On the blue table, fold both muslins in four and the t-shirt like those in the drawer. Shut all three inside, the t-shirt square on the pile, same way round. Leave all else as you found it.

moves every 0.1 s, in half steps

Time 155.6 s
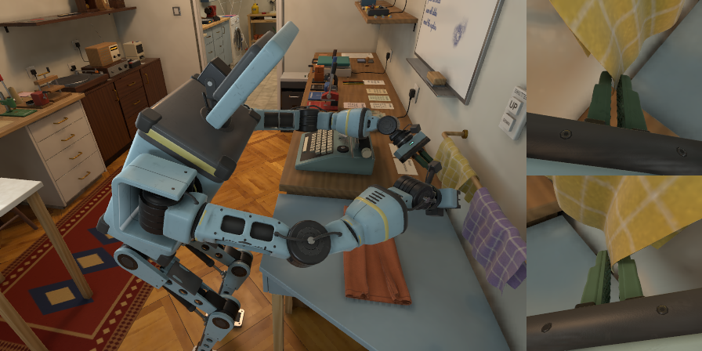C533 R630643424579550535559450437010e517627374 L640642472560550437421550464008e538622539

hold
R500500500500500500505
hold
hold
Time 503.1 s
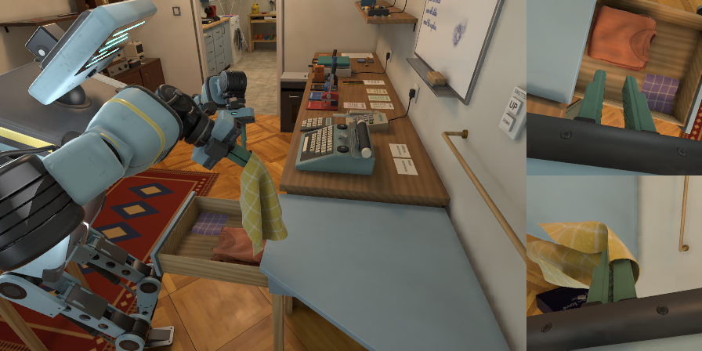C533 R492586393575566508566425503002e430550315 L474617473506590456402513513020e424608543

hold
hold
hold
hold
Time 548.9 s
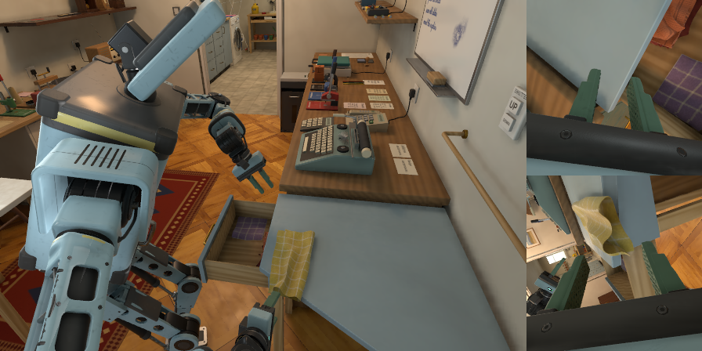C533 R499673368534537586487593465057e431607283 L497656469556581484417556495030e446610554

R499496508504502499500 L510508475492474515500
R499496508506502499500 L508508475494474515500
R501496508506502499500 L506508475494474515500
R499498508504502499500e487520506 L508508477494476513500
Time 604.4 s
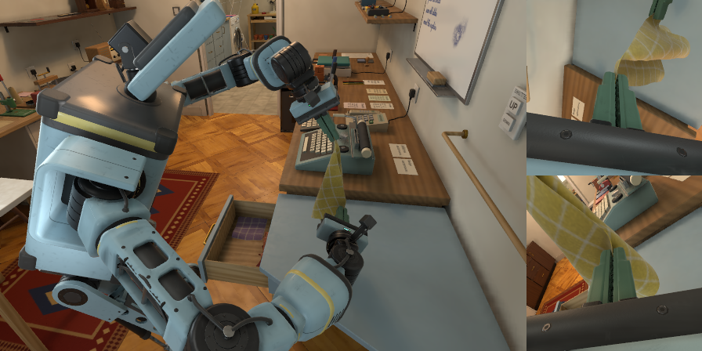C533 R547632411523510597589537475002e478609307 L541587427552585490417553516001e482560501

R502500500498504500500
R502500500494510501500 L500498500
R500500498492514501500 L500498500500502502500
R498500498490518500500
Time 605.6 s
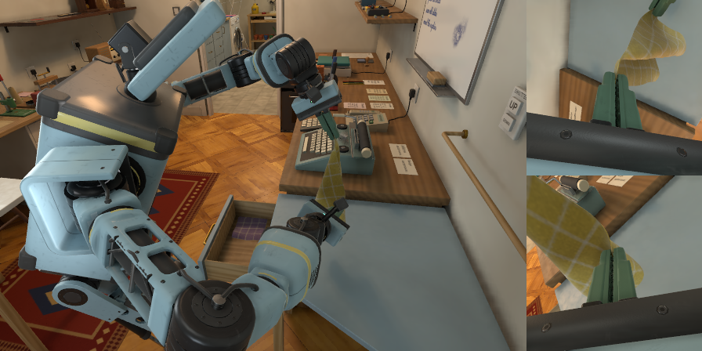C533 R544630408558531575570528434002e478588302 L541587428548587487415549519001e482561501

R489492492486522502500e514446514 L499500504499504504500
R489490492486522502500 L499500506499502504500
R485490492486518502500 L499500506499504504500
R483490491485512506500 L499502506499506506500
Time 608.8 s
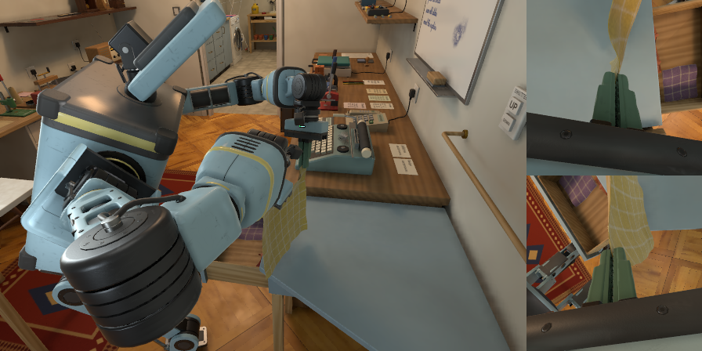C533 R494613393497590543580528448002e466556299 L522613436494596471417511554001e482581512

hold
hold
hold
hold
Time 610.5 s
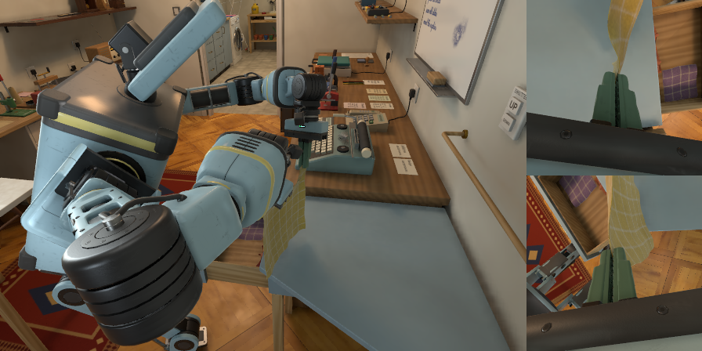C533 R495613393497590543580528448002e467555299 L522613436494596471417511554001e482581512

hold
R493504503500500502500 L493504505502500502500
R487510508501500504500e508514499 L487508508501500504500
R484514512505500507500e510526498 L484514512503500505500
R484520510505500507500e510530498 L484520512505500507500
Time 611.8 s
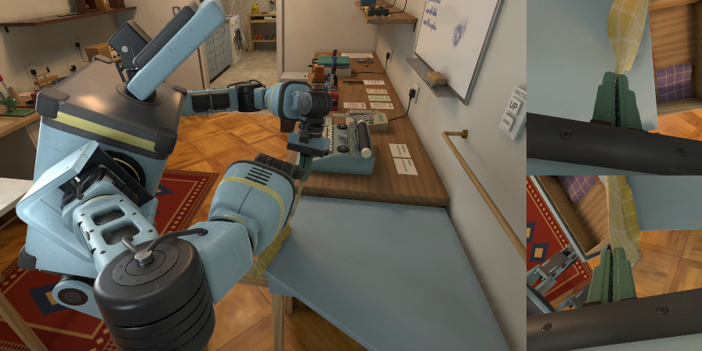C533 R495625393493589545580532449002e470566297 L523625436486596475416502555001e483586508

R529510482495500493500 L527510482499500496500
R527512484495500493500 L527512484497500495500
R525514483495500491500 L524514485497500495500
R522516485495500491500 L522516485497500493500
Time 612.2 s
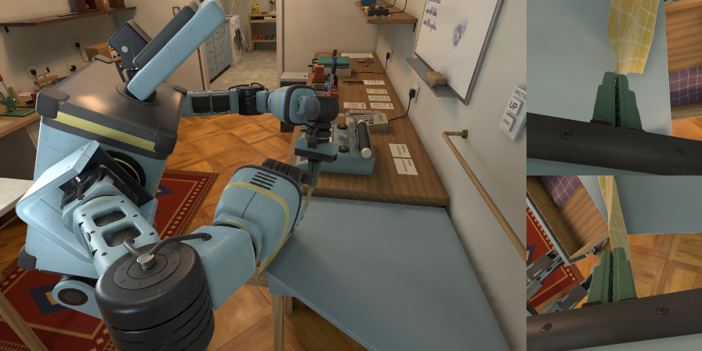C533 R501628389498591542581526448002e470567297 L529627432489596474416506555001e484587503

R522516485495500493500 L522518485497500493500
R520516487497500493500 L520516487497500495500
R516514490497500493500 L516514490499500496500
R511510494e500496500 L511510494
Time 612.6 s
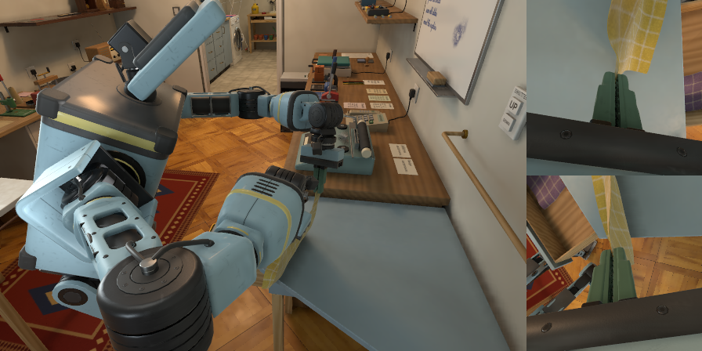C533 R506631386503592539582520447002e470568297 L533631429493596472417510554001e485589500

R505506497498500498500 L505504497498500498500
hold
L500500500
hold
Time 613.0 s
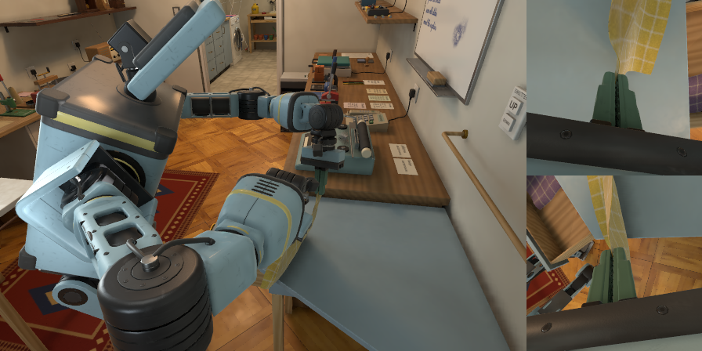C533 R506632386504592538582519447002e470567297 L534631429494596471417511554001e485590500

hold
hold
hold
R508500499498500498500 L509500497
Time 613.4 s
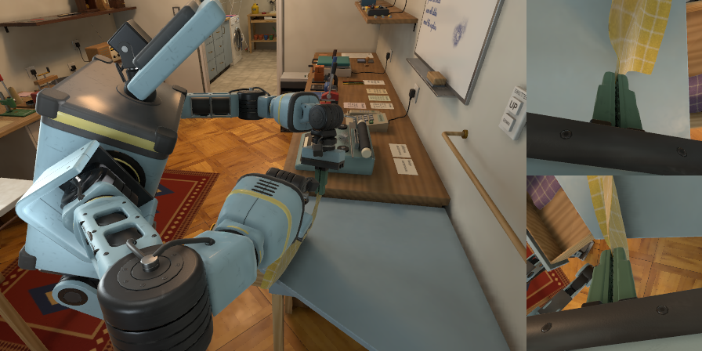C533 R506632386504592539582519447002e470567297 L534631429494596471417511554001e485590500

R517500496 L517500496498500498500
R525500494497500495500 L523500493497500495500
R529502492495500493500 L527502492497500493500
R528502490495500491500 L529504492497500493500e502494486
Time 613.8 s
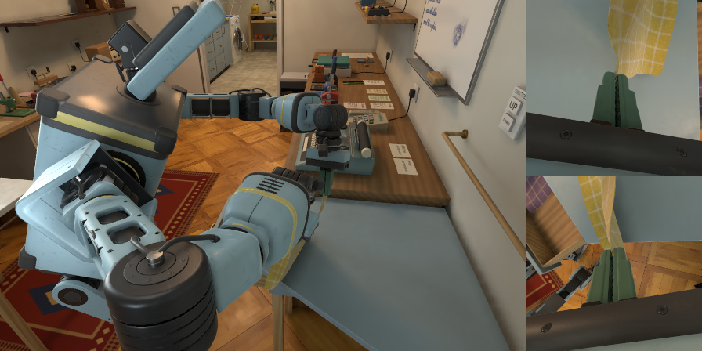C533 R511632385507593536583515446002e471567298 L539632427497595469417514554001e485589497

R526504490495500491500 L526504490495500493500
R520510489493500491500e502492502 L520508489495500493500
R514516490494500489500 L516516490497500493500
R512524490494500489500 L514526490497500493500
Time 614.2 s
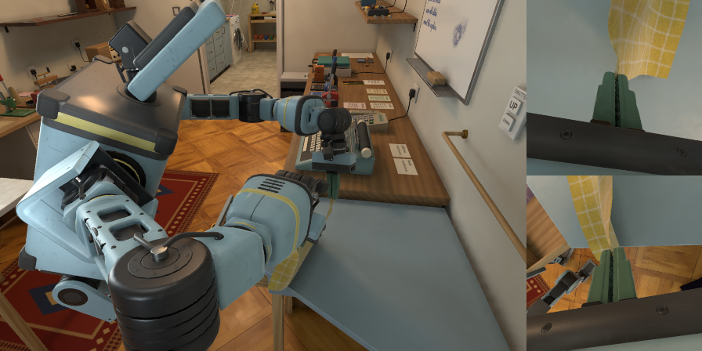C533 R516634382514594532584506446002e471566299 L544634425501594466418520554001e486590494

R510532489495500491500 L510532487497500493500
R510536489495500491500 L508536487497500493500
R510536489493500491500 L510536489495500493500
R507534491493500491500e505526497 L507534491495500493500
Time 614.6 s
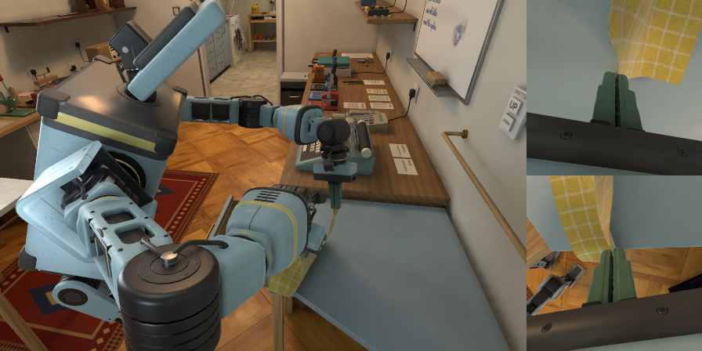C533 R518642380520594528584498446002e472569299 L546641422505593464419525553001e485595493

R507532491494500489500e503526496 L507532491495500493500
R509532491494500487500 L509532491495500493500
R509530491492500487500 L509534491495500493500
R507530493492500487500 L509528491495500491500
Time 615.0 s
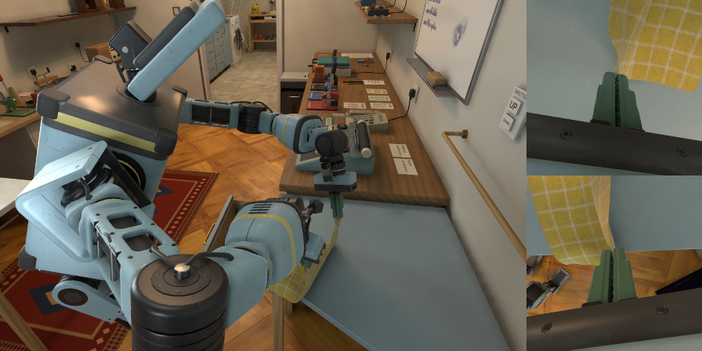C533 R520649378528593523583488446002e473573299 L548649420510591460421531552001e484599493

R505532493492500489500 L507530493495500491500
R505530495492500487500 L505530495495500493500
R505528497492500487500 L503530496495500493500
R500530498489500482500e513528510 L500528498494500489500
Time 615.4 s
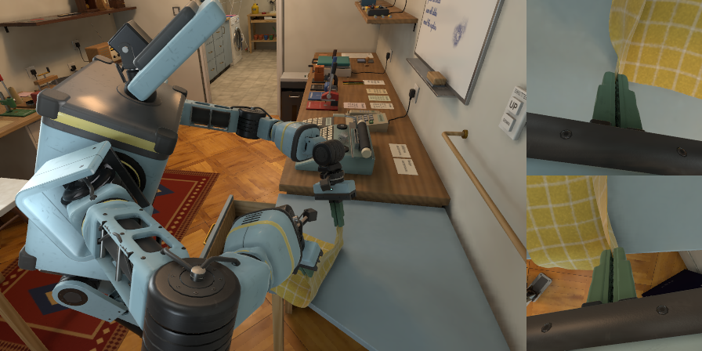C533 R521656376537591517582476447002e476576300 L549655419515589457423538551001e483604494

R498528500487500480500e514534512 L498528502492500487500
R493524503487500478500e518528517 L493524505492500489500
R489520506487500480500 L489522506493500491500
R489516504490500484500 L491516505493500491500e492512529
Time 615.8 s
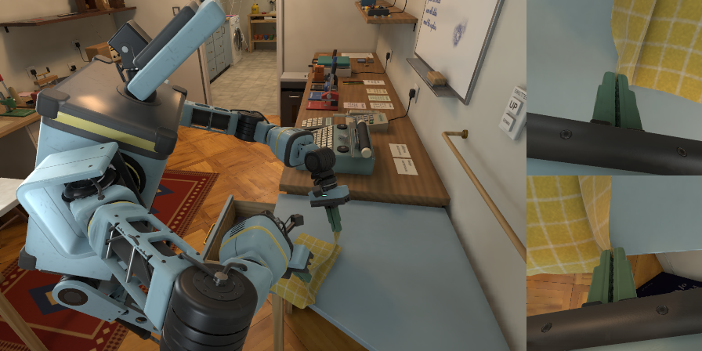C533 R520661377551586508577459451002e480582303 L548661420523585452426547549001e481610500

R491512505494500489500 L491512503495500493500
hold
R500500502498500498500
R500500500
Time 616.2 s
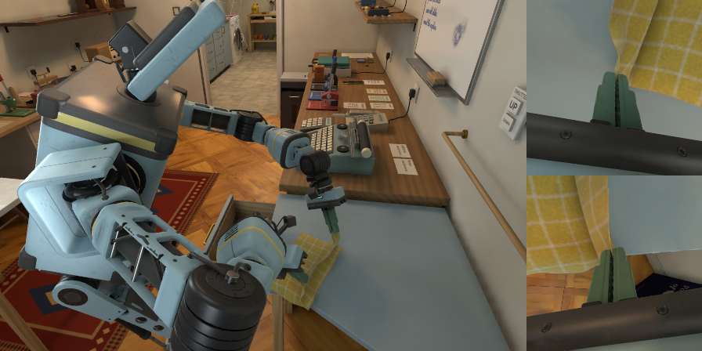C533 R519663378556583505574453452002e481584305 L547662420525583450428550547001e480610503

L500500500
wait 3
R500500498
hold
hold
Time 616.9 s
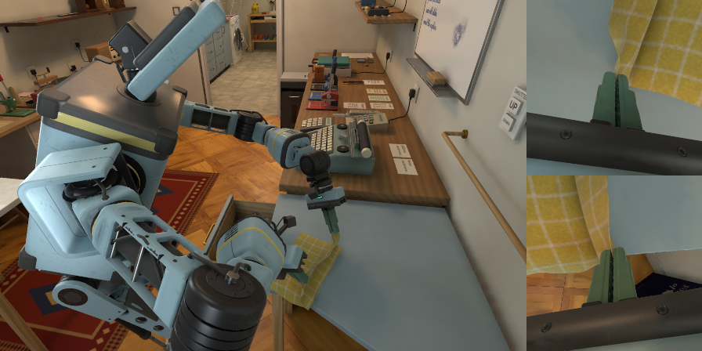C533 R519663377556583505574453452002e481584305 L547662420525583451428550547001e480610503

hold
hold
R496500501498500498500 L498500502498500498500
R491500505497500495500 L493500505497500495500
R487500506495500491500 L487502506495500493500
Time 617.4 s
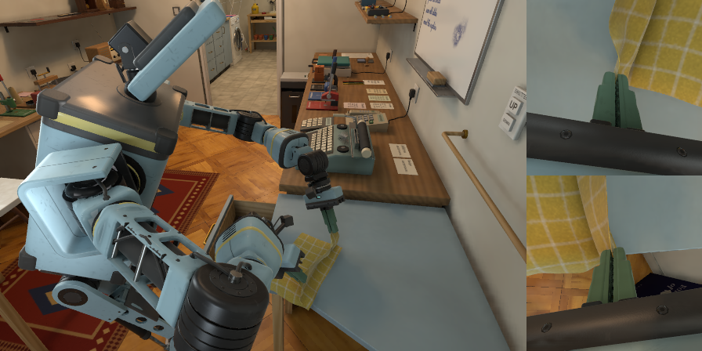C533 R518663378558582503573450453002e482585306 L546662421527582449429553547001e479611505

R485502506494500489500 L485502508493500491500
R483504508494500489500 L483504508494500489500
R482504509492500489500 L480502509494500489500
R480504509492500489500 L480502509493500491500
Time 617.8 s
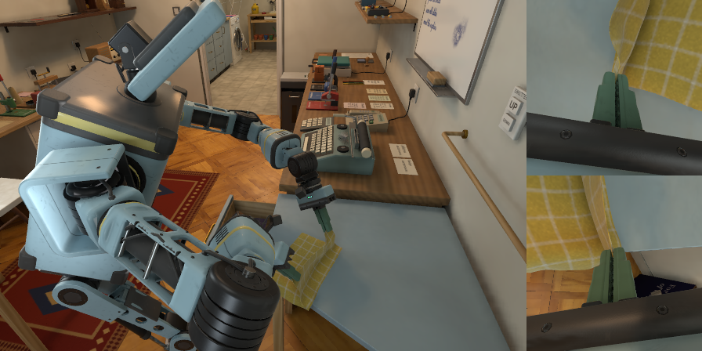C533 R514663380565576499568442456002e485588310 L542663423534577445433560544001e476614512

R480502509494500489500 L480504509493500491500
R482504509494500489500e522512532 L483506508493500491500
R482506509493500491500 L482506509495500491500
R482508509493502491500 L482508509495500493500
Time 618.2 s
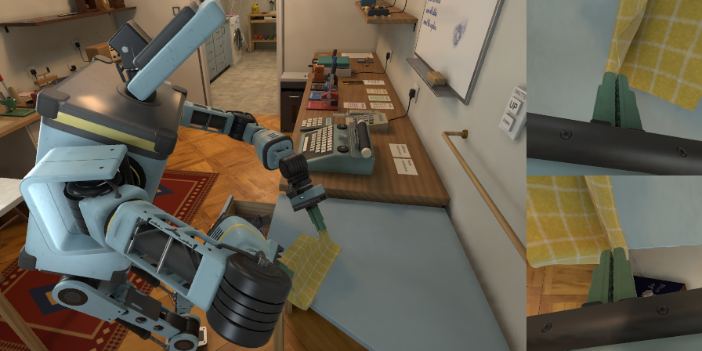C533 R510664382570571495564435459002e489592316 L538664425539572442437566541001e472617518

R484506510495502491500 L485506508495500493500
R489504508497500493500 L489506506497500493500
R491504505497500495500 L491502505497500495500
L495502503
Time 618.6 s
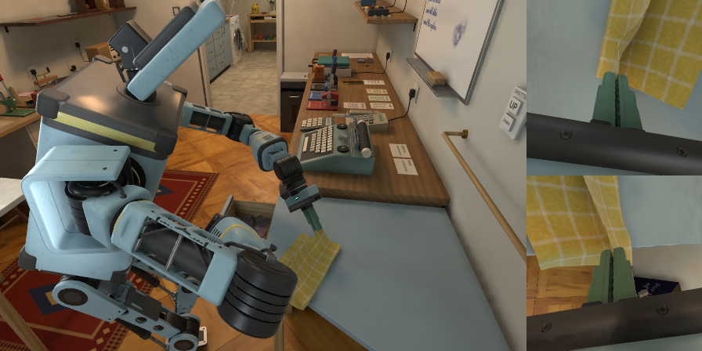C533 R507665384573568493560431461002e492596322 L535665427541569440440570539001e469619522

hold
hold
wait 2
R498502502 L498500502
R493502503 L493502503
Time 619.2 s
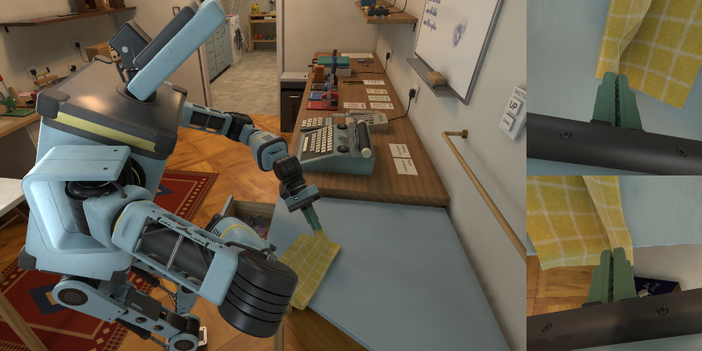C533 R507666384573568493560431461002e492596322 L535665427541569440440570539001e469619522

R489504504498500498500 L489506506498500498500
R487506508 L487506508
R486506510498500498500 L487504508498500498500
R487504508499500496500 L487504508498500498500
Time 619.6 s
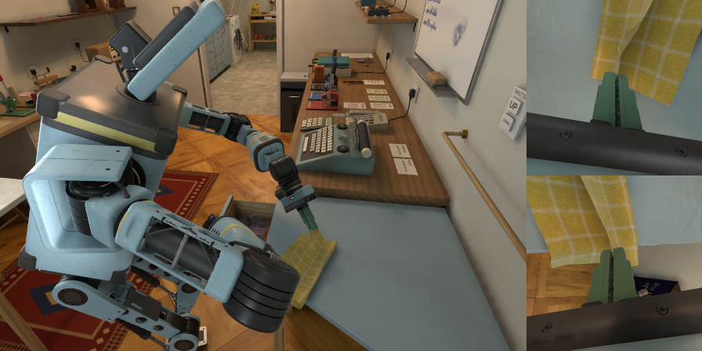C533 R504667385575566492559429462002e493599325 L532666429542568440441571538001e467621525

R487506508 L487506508498500498500
R487508508498500498500 L487506508498500498500
R487506508 L487506508498500498500
R487506508498500498500 L487506506498500498500
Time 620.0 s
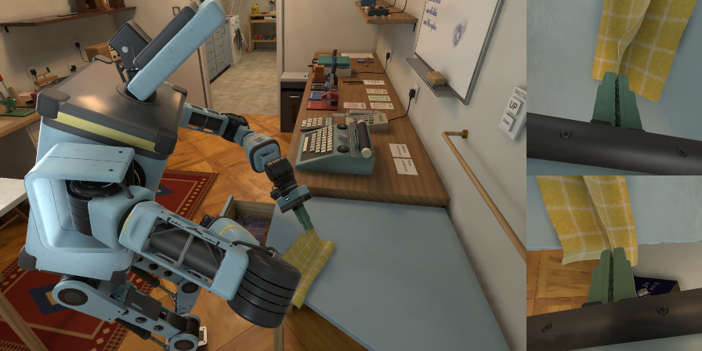C533 R501668387576565492558428462002e494603329 L529668430543566439442573538001e464623528

R491504507 L489506504498500498500
R493504503 L493504505
R496502501
hold
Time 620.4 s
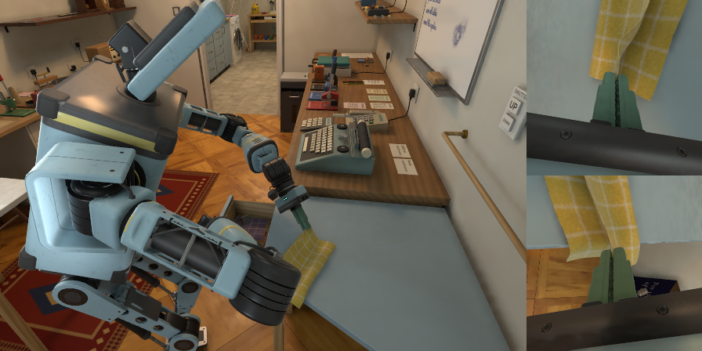C533 R500669388576564491557427462002e495605331 L528668431544566439443573537001e462624529

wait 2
R496500501
R492500501 L498500502
R490502502 L497502504
R490504502e502506512 L497506504
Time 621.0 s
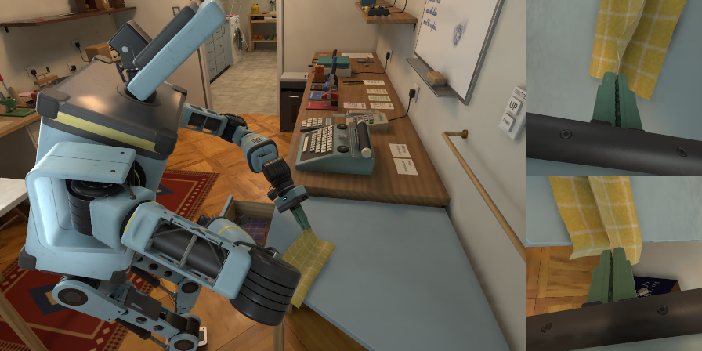C533 R498669388576564491558427463002e495606332 L527669431544566439443573537001e462624530

R494508501e502504512 L497508504
R496512501 L499512504
R498516500 L500516502
R498518498 L500518500
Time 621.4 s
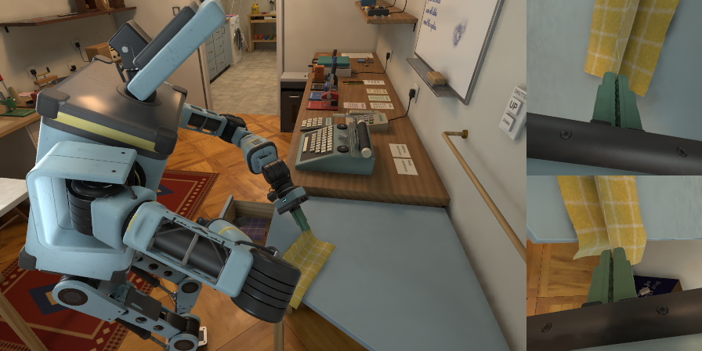C533 R497671389576564491557427463002e495608333 L527671432544566439443573537001e461625530

R500514498 L500514500
R500510500 L500510500
R500506500 L500506500
hold
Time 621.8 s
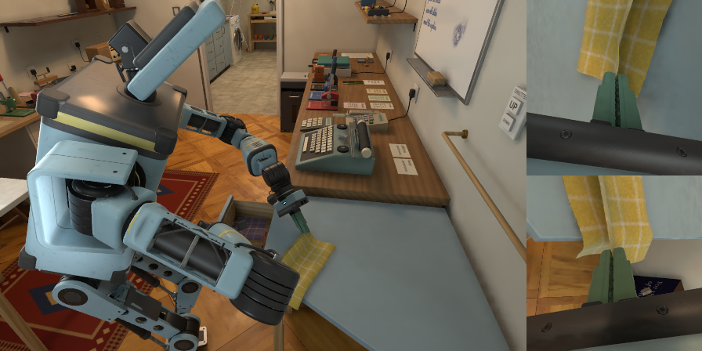C533 R497674388576564491557427463002e494609334 L527674432544566438443573537001e461626529

hold
hold
hold
R500500500500500500510 L500500500500500500510
R500500500500500500508 L500498500500500500508
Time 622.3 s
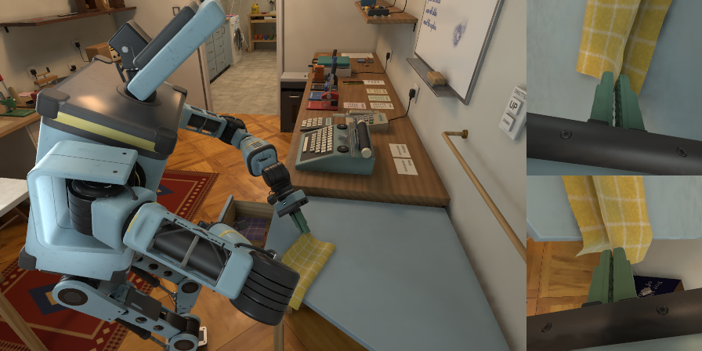C533 R497674388576564491557427463007e494609333 L527674432544566439443573537011e461626529

hold
hold
R500500500498500500504 L502500500500500500503
hold
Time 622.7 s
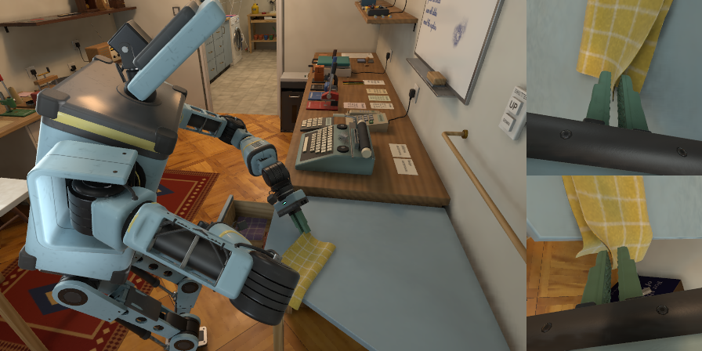C533 R497674388576564491557427463010e494609334 L527673432544566439443573537012e461625529

R500498500 L500498500
hold
hold
hold
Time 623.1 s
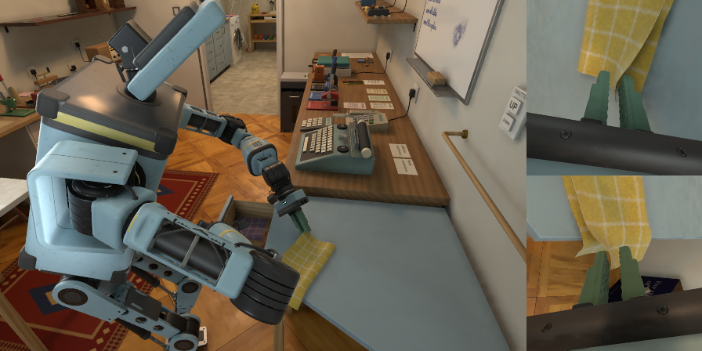C533 R497674388576564491557427463014e494609334 L527673432544566439443573537012e461625529

hold
hold
R490500500502500500500 L497500508
R478500499 L494500515
R472502498 L491500523
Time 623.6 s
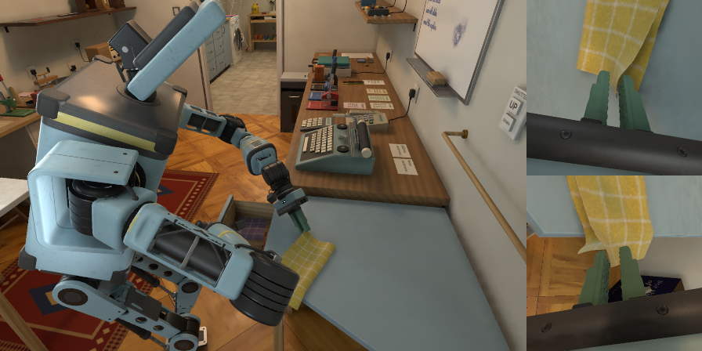C533 R495674388576565491558427463014e494610334 L527673434544566439443573537012e460625531

R472502496502500502500 L490500529
R481502491502498502500 L491498531
R494504483502498500500e489502476 L493492533
R504504474502498498500e480502457 L493484533
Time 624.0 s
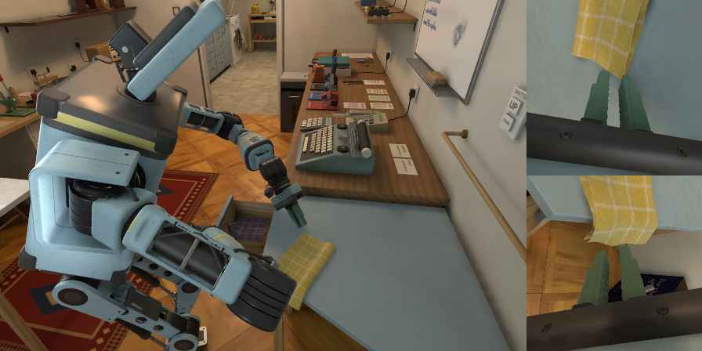C533 R491674386576565493558428462014e492612332 L525672441544566439443573537012e457623536

R507506469502496498507e470502441 L493480533
R507504469506496501500e464494430 L491480533500498498500
R508504471511496506500e457486423 L489484533502496498500
R510502473517496511500e450474414 L485486532507492497500
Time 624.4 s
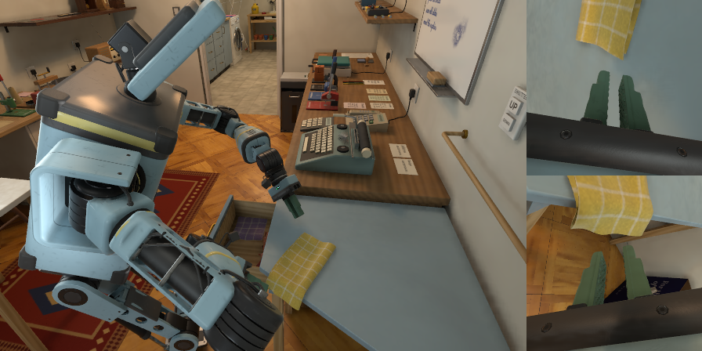C533 R492675379575566498560431460021e485611317 L523668448545566440443573537012e453620543

R512502473518494513500e441466410 L481484532509490495500
R514500474520494513500e430464413 L479484533509490495500
R514502474522494513500e423464418 L477486535507490497500
R516502474522494513500e422464428 L473488534507490497500
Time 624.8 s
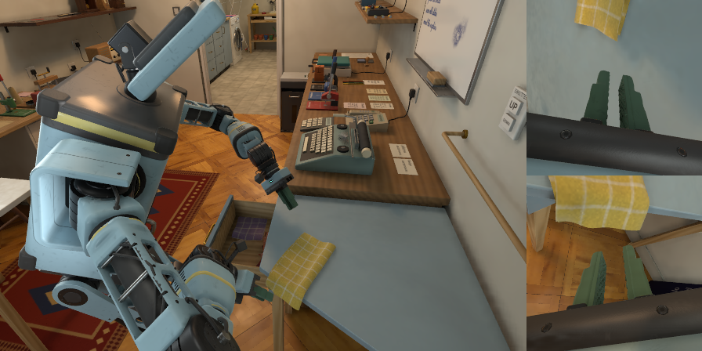C533 R495676373567573512568444453021e470603298 L518665456552567448442573537012e447619548

R518500476520494513508e426466440 L473486532509490495500
R515500480520494513500 L475486529509490495500
R513500482522494515500 L478490527509490497507
R510500485522494515500 L480492523509490497500
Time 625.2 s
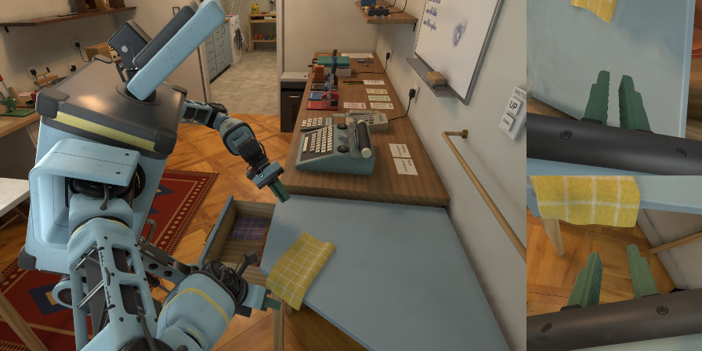C533 R499676369559577526576460448029e456596288 L512662462558569456442572537012e441618552

R507500491520494515500 L483490520507490497500
R505500495518500517500 L485492516504494499500
R503500494515506520500 L488492512
R503500494513508524500 L488492510
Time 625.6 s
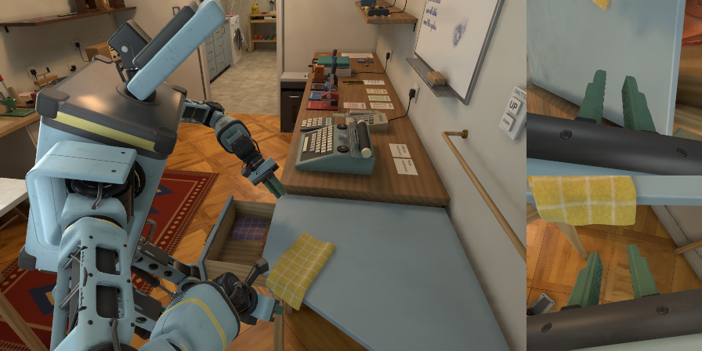C533 R500676367548579537580478444029e450592285 L509660466561569462441572537019e438618554

R503502494512510526506 L491492509
R501502496515510524500 L491494509502498500500
R501500496513510524500 L491494509
R501500496513508524500 L491494509
